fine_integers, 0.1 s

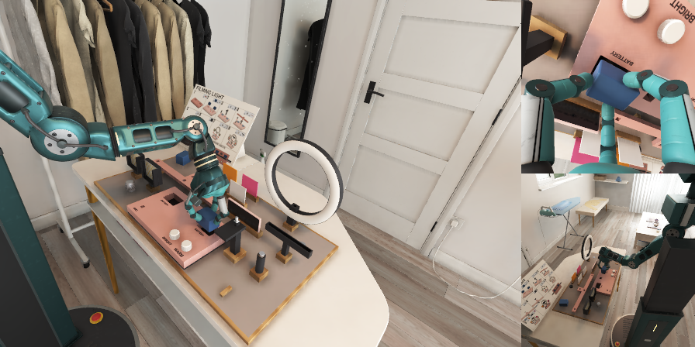R 346 384 93, -2 4 -100, -98 19 3, 42, tips 0 -29 151, 26 15 152, -25 15 152. Base. Camera 729 -83 595, -39 77 -51, 85 51 11
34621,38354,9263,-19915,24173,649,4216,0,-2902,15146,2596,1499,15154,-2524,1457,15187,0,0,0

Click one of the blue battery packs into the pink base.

34798,38483,8854,-20345,24731,572,2749,0,-1580,14680,501,802,14353,-617,653,14461,7,0,4
